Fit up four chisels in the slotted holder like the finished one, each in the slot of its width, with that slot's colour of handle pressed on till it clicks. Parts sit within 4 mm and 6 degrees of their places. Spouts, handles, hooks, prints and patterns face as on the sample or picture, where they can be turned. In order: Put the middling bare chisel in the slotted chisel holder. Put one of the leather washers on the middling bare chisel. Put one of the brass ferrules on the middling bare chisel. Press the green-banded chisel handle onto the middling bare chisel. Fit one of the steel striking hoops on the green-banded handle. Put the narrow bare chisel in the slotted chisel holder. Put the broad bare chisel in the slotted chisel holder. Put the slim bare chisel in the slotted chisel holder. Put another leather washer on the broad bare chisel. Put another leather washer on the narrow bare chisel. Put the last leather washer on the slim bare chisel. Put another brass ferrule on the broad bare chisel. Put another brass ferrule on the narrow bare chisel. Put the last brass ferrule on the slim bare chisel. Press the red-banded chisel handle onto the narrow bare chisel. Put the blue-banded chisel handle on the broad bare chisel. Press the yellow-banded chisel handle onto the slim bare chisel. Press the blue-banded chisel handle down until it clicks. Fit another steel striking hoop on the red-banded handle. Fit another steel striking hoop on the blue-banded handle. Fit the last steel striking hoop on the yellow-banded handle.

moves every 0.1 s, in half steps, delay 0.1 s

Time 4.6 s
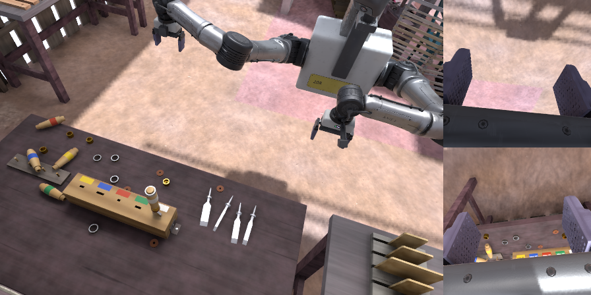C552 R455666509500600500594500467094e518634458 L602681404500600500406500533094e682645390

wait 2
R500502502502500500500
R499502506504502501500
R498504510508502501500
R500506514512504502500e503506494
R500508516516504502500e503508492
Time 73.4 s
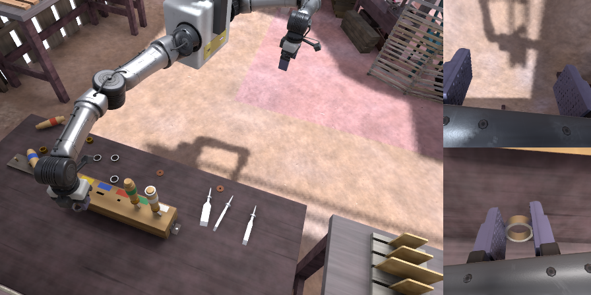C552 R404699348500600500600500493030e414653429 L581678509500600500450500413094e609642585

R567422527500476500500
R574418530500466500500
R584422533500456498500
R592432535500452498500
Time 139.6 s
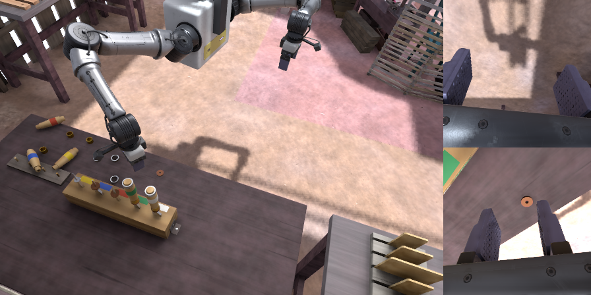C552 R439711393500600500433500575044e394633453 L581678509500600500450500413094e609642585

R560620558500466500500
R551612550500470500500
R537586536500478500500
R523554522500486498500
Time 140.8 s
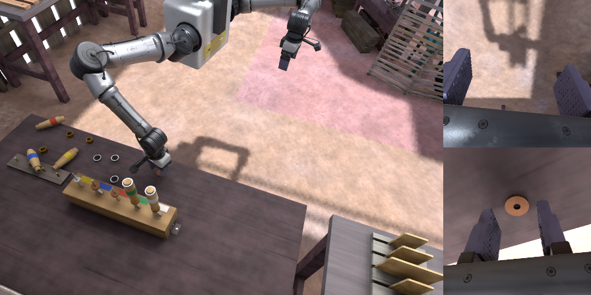C552 R451740404500600500418500557044e400642442 L581678509500600500450500413094e609642585

R500528498
R500522500
R500514502
hold
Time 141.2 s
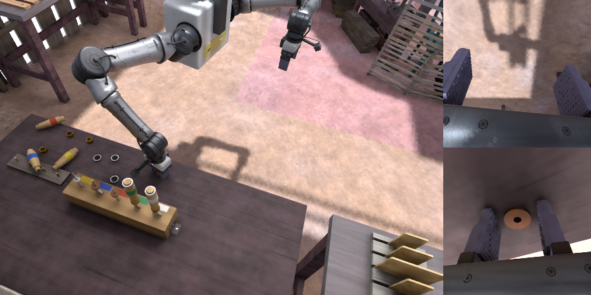C552 R451744404500600500417500556043e402644440 L581678509500600500450500413094e609642585

hold
R500500500500500500460
R500500500500500500460
R500500500500500500460
hold
R500500500500500500466
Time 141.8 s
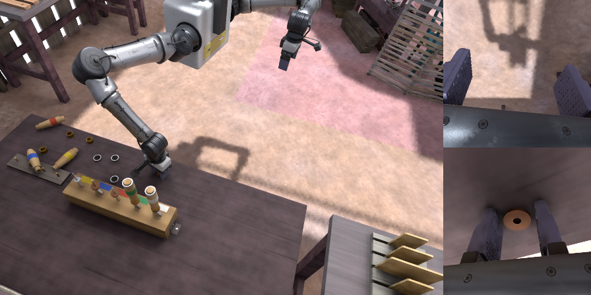C552 R451744404500600500418500557030e402644440 L581678509500600500450500413094e609642585

hold
hold
hold
R500488500
R498470498
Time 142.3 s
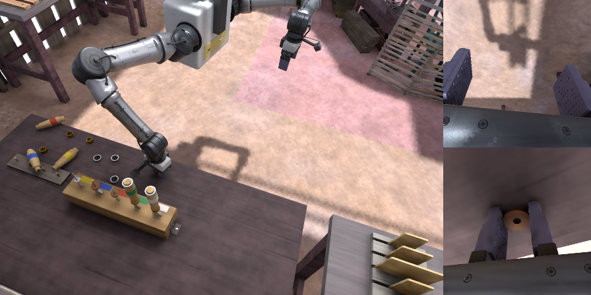C552 R451744404500600500417500556027e401643441 L581678509500600500450500413094e609642585

R491446495500504500500
R477430490500510500500e474472536
R454428481500522500500
R432436471500532500500
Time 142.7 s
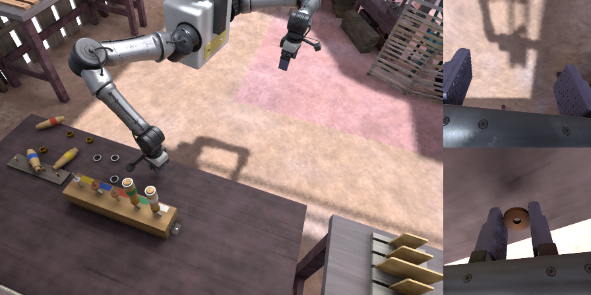C552 R446731402500600500422500563027e397638447 L581678509500600500450500413094e609642585

R413440460500542500500
R402440454500546500500
R396440451500548500500
R394440453502548500500
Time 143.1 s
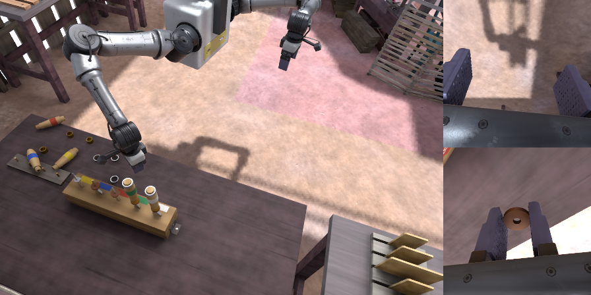C552 R427719393500600500445500583027e392632456 L581678509500600500450500413094e609642585

R394440453502550500500
R396440453500550502500
R396440453500550502500
R398442454500548500500
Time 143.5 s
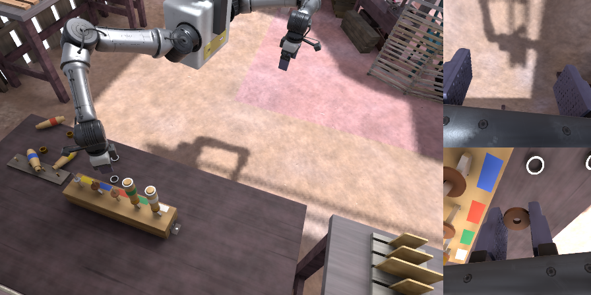C552 R406706384500600501477499597027e391631459 L581678509500600500450500413094e609642586

R407446457500544500500
R421456463500538502500
R443478473500526502500
R466502485500516500500
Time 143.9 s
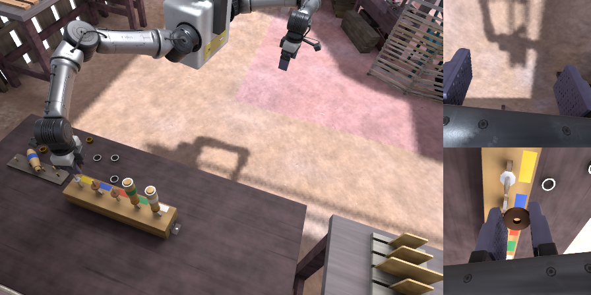C552 R389697376501600501504499600027e392633456 L581678509500600500450500413094e609642586

R485518494
R494522499
R500518500500500502500
hold
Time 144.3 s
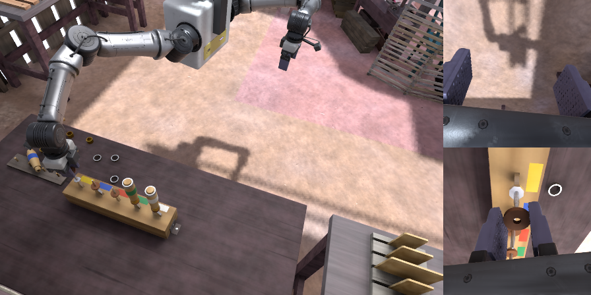C552 R387701376501600501507499600027e392635454 L581678509500600500450500413094e609642585

hold
hold
R500506500
R500514498500500498500
R500520498
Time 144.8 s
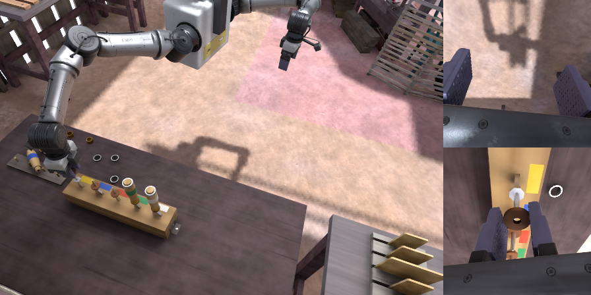C552 R387702375500600501507499600027e392636454 L581678509500600500450500413094e609642585

R500522500
R500530500
R500538500
R500540500
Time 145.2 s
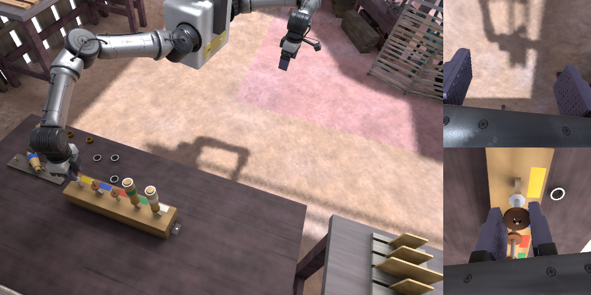C552 R387707375501600501508499600027e392638453 L581678509500600500450500413094e609642585

R500534500500500500516
R500520500
hold
R500500500
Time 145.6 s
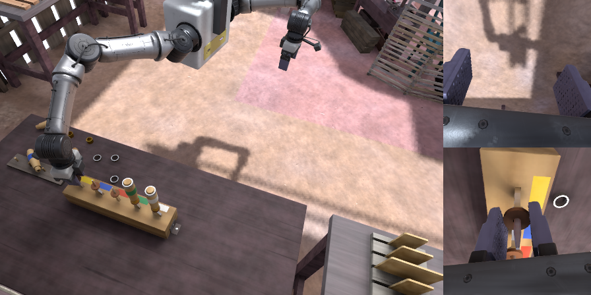C552 R387713375501600501508499600027e392640452 L581678509500600500450500413094e609642585

hold
hold
hold
hold
R492492501
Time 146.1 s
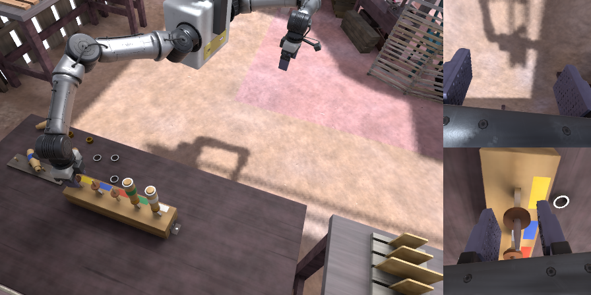C552 R387713375501600501508499600043e392640452 L581678509500600500450500413094e609642585

R480480501
R465466503
R459456504
R465450503
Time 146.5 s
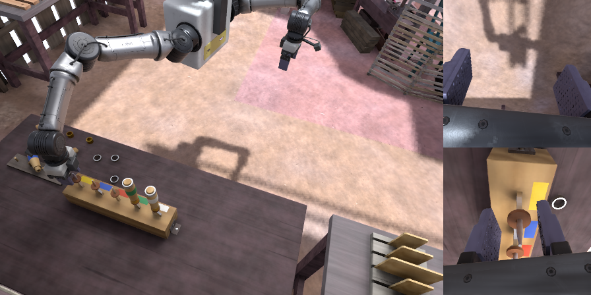C552 R381707376501600501508499600043e391639454 L581678509500600500450500413094e609642585

R482450501e503480505
R494456499
R498466500
R498482500
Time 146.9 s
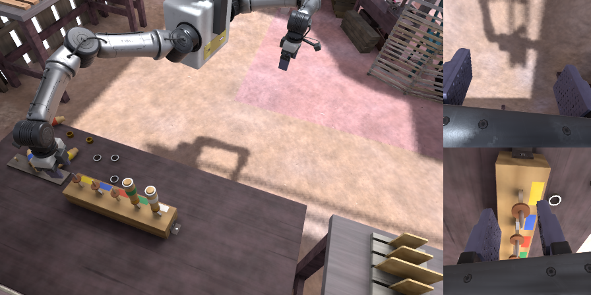C552 R379698376501600501507499600043e391636455 L581678509500600500450500413094e609642585

hold
hold
R502500500
B500500499
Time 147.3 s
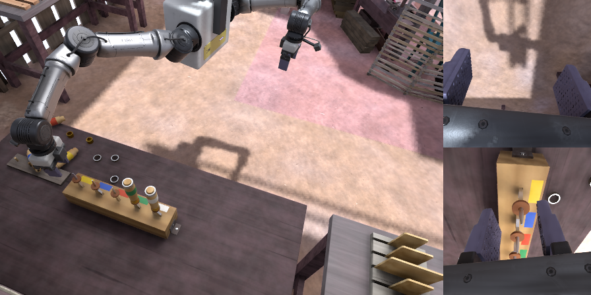C552 R379697376501600501508499600043e392636455 L581678509500600500450500413094e609642585

B500500493
B500500481
B500500466
B500500451
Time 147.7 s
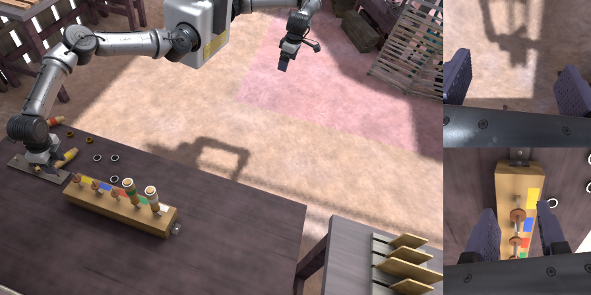C552 R370697381501600501512499599043e386636459 L578678505500600500446500416094e610642579

B500500440
B500500431
B500500425
B500500422
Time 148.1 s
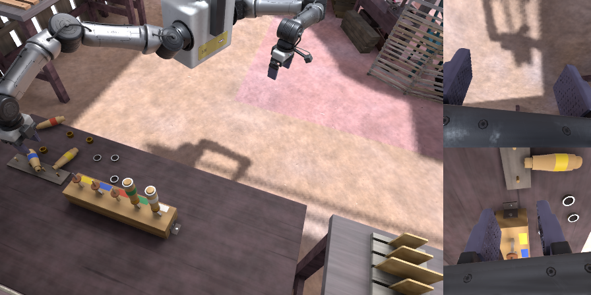C552 R337697406501600500531499595043e368636479 L565678488500600500431500427094e610642555

B500500421
B500500423
B500500428
B500500437
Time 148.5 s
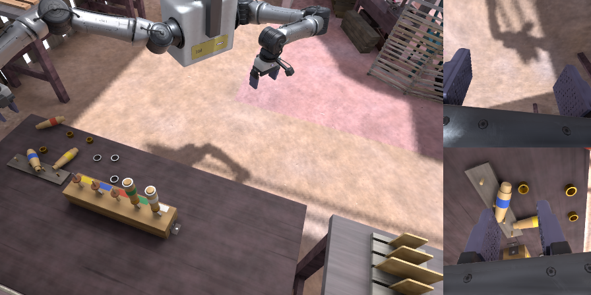C552 R306697442501600500551499586043e353636507 L546678472500600500417500444094e605642528

B500500448
B500500461
B500501475
B500501489
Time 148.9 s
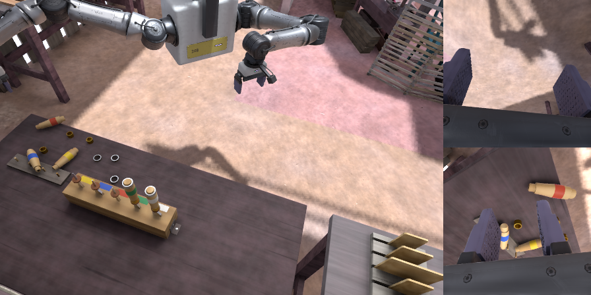C552 R293697464501600500561499579043e347636523 L535678465500600500411500454094e600642514

hold
hold
hold
hold
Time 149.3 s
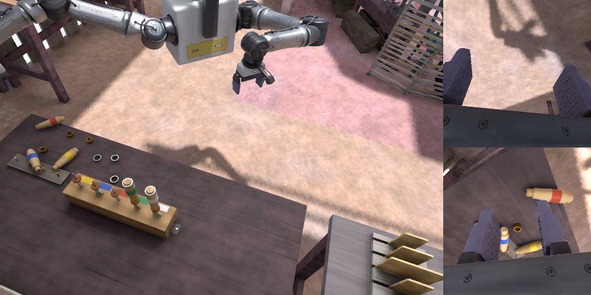C552 R293697464501600500561499579043e347636523 L535678465500600500411500455094e600642513

hold
hold
hold
R511504496
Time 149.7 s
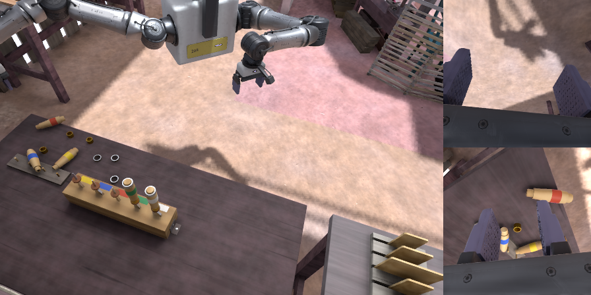C552 R293697464501600500561499579043e347636523 L535678465500600500411500455094e600642513

R526510490
R553524482500496500500
R579536474500490500500
R602552467500478500500
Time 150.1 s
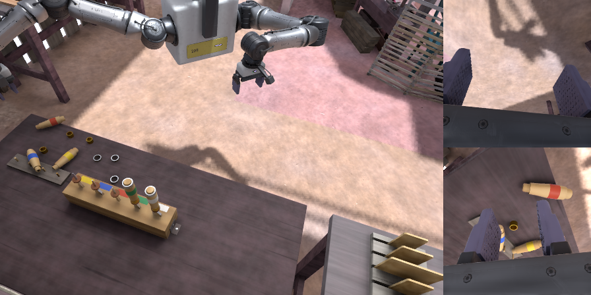C552 R302702461501600500559499581043e347633525 L535678465500600500411500455094e600642513

R611564465500466502500
R610574467500454500500
R606578472500444500500
R601580475498438500500
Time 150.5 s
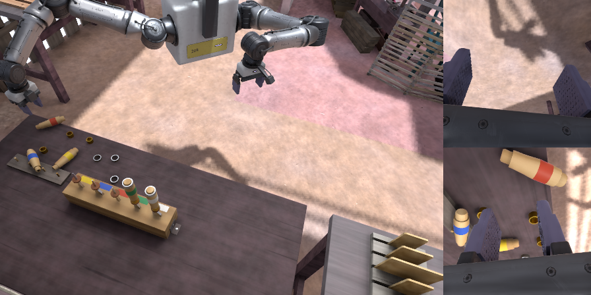C552 R325716454500600501531499595043e347634524 L535678465500600500411500455094e600642513

R597578477498438500500
R589572477500444500500
R574560479500452500500
R553542486500466500500
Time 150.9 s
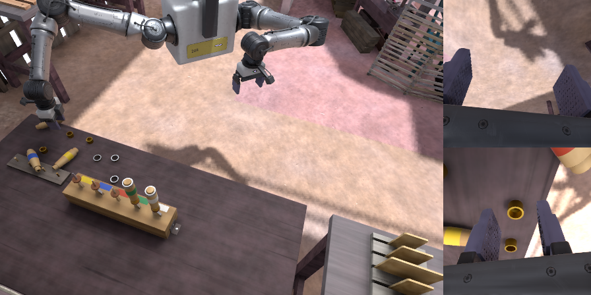C552 R343731450500600500492500600043e346639518 L535678465500600500411500455094e600642513

R531526493500478500500
R512512498500490500500
hold
R502500500
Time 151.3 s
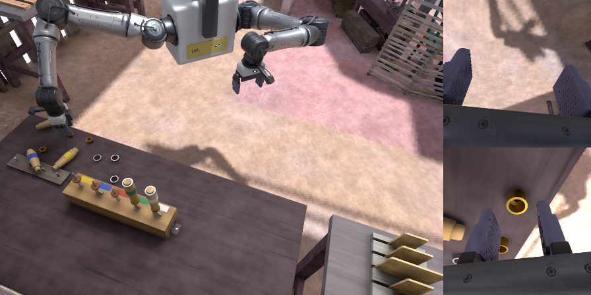C552 R347734449500600500482500598043e346641516 L535678465500600500411500455094e600642513

hold
hold
R498510500
R498522500
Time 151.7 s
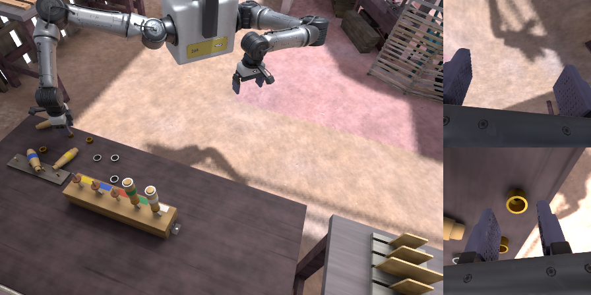C552 R347735449500600500482500598043e346641515 L535678465500600500411500455094e600642513

R500532500
R500536500
R500534500
R500528500
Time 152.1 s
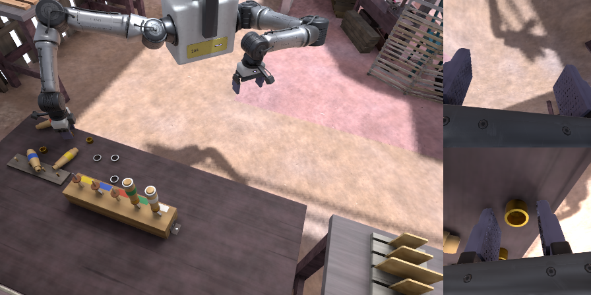C552 R347742449500600500482500598043e346644512 L535678465500600500411500455094e600642513

R500516500
R500506500
hold
R500498500500500500460
R500500500500500500460
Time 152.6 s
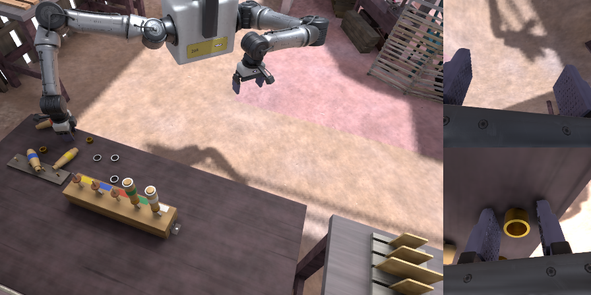C552 R347744449500600500482500598043e346644511 L535678465500600500411500455094e600642513

R500500500500500500460
hold
R500500500500500500462
hold
hold
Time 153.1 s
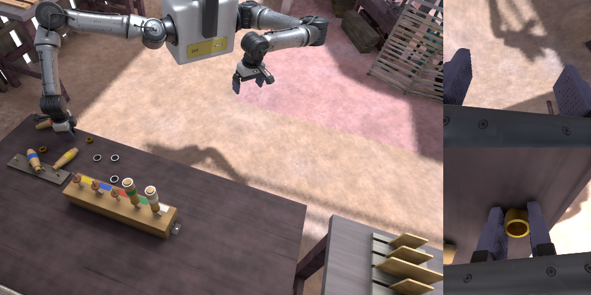C552 R347744449500600500482500598025e346644511 L535678465500600500411500455094e600642513

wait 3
R500486498
R503472496500498500500
R513456484
R523448467500496498500
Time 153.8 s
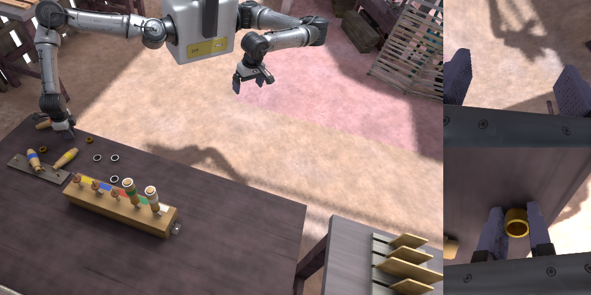C552 R348740448500600500481500598025e346643512 L535678465500600500411500455094e600642513

R539438443500494500500
R552432425500494500500
R562428413500492500500
R567426407500492498500
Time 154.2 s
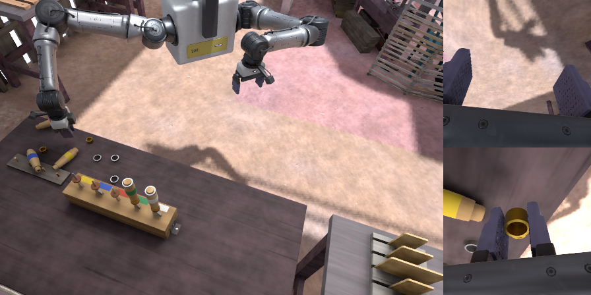C552 R356727436500600500478500597025e347644507 L535678465500600500411500455094e600642513

R569428406500490500500
R567434405500492500500
R567440407500492500500
R567444407500492500500
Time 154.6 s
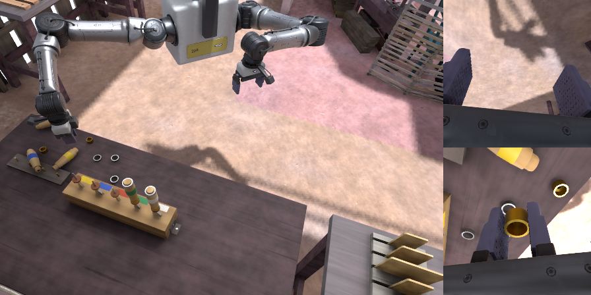C552 R370713417500600500472500596025e350654492 L535678465500600500411500455094e600642513

R567450407500490500500
R567456405500490500500
R569464406500490500500
R569468406500492500500e585552398
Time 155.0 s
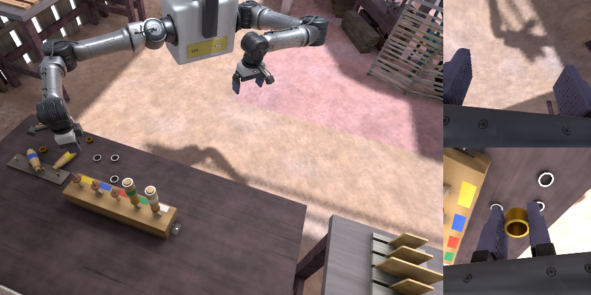C552 R384702398501600501465499594025e361670472 L535678465500600500411500455094e600642513

R567474405498492502500
R565476407498492502500
R562482415500492502500
R554486427500492500500
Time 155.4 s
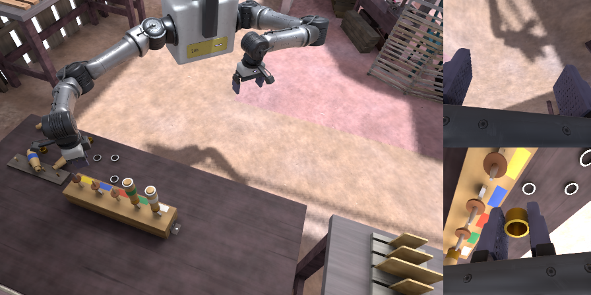C552 R397697379501600501460499592025e381674453 L535678465500600500411500455094e600642513

R537500447
R519514469498496502500 L500500502
R506524487
R503526496
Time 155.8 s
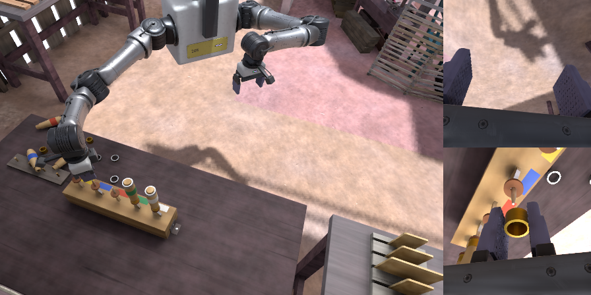C552 R404697370501600501456499590025e391673447 L535678465500600500411500455094e600642513

R500518498
hold
hold
hold
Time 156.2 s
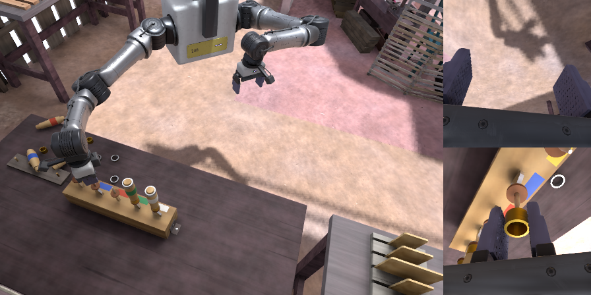C552 R405700369500600501456500590025e391674447 L535678465500600500411500455094e600642513

R500508502
R500514502500500502500
R500518500
R500518500
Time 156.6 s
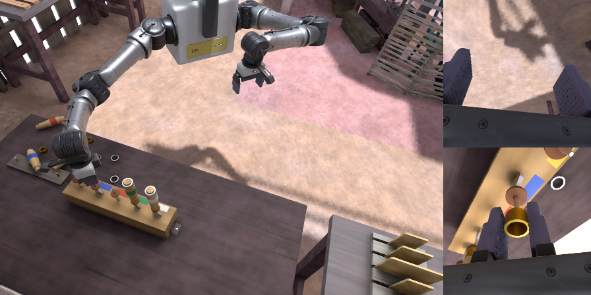C552 R404703369499600500456499590025e390675447 L535678465500600500411500455094e600642513

R500526500
R500534500
R500536500
R500530500500500500516
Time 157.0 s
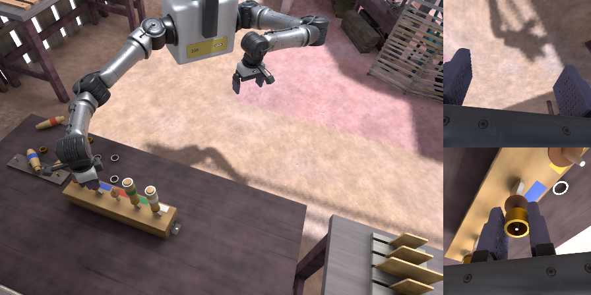C552 R404709369499600501456499590025e390678448 L535678465500600500411500455094e600642513

R500518500
hold
hold
hold
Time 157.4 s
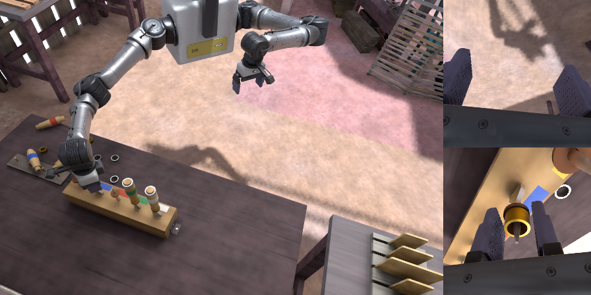C552 R404711369499600500456499590041e390679448 L535678465500600500411500455094e600642513

hold
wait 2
R500488500
R500472500
R498454502
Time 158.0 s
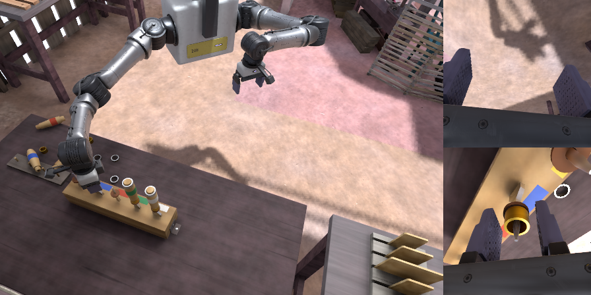C552 R404709370499600501456499590041e390678448 L535678465500600500411500455094e600642513

R495446509
R485460530
R472484552
R458504576
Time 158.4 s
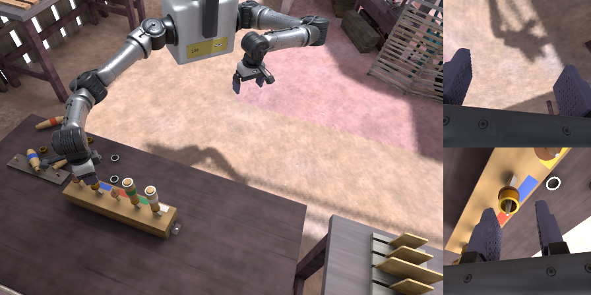C552 R402701375499600500456500590041e384676452 L535678465500600500411500455094e600642513

R449514593
R446520603
R445526605500500498500
R447534607
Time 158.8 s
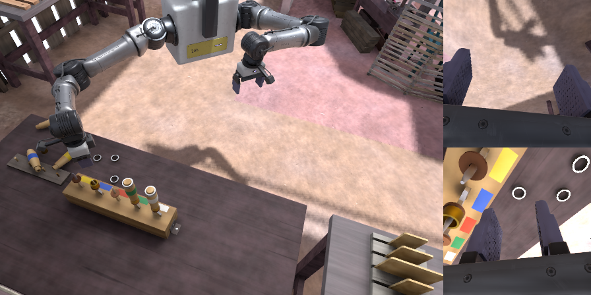C552 R391705394499600500456500590041e363672470 L535678465500600500411500455094e600642513

R445544607
R445554607e444406601
R445562605e459418595
R445570607
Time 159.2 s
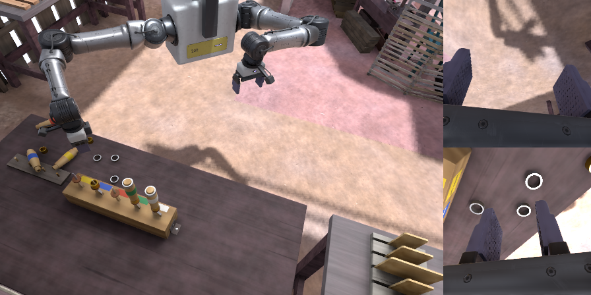C552 R380715416499600500456500590041e351654491 L535678465500600500411500455094e600642513

R445574605
R451574596
R457566582
R470550560
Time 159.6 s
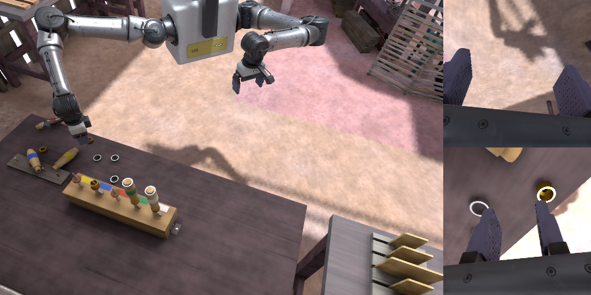C552 R370730436500600500456500590041e348643503 L535678465500600500411500455094e600642513

R480530537
R491514517
hold
hold
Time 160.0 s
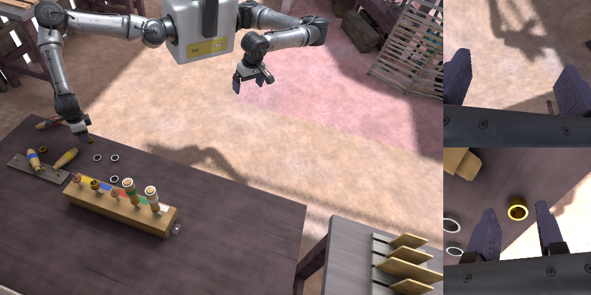C552 R367734441500600500456500590041e348641505 L535678465500600500411500455094e600642513

hold
hold
hold
R500500498
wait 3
R500510500
R500522500
R500534500
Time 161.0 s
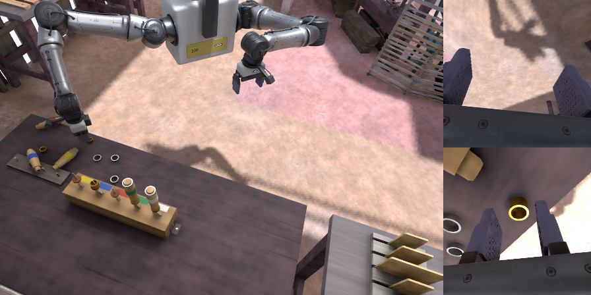C552 R368735440500600500456500590041e348643504 L535678465500600500411500455094e600642513

R500536500500502500500
R500534500
R500528500
R500516500
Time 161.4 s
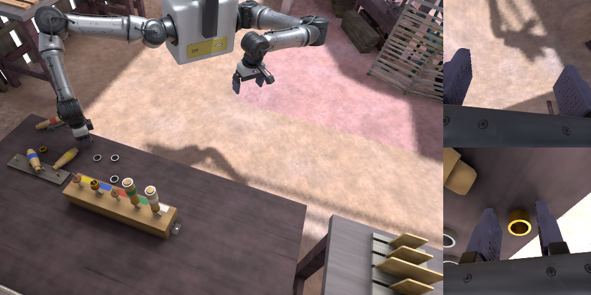C552 R368742440500600500457500590041e348645501 L535678465500600500411500455094e600642513

R500506500
hold
R500500500500500500460
hold
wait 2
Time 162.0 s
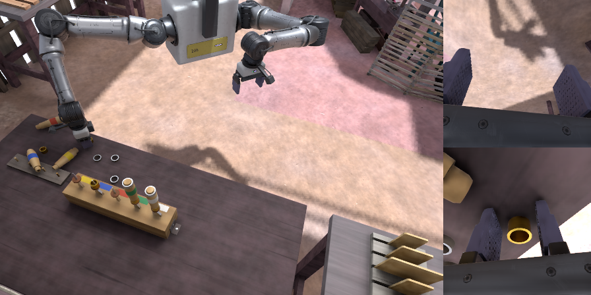C552 R368744440500600500457500590040e348646501 L535678465500600500411500455094e600642513

hold
hold
hold
hold
R500486498
